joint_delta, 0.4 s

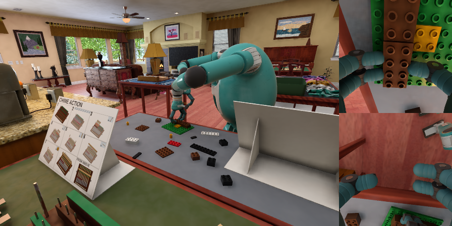R joints 81 39 -76 117 77 -87 -67, 340 -38 73, 1 0 -100, -95 32 -1, 42, tips 0 -30 130, 12 29 131, -12 29 130. L joints 77 53 -83 113 -106 75 128, 386 140 17, 1 0 -100, 66 76 1, 26, tips 0 23 128, 12 -20 129, -12 -21 129. Torso joints 480. Base. Camera 350 1147 436, 8 -94 -33, -100 -7 -4

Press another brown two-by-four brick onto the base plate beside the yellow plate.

R502500501499501499499500t500500500i500500500m500499501 L483498499481499480485485t500484492i500514495m500513495 B500500500
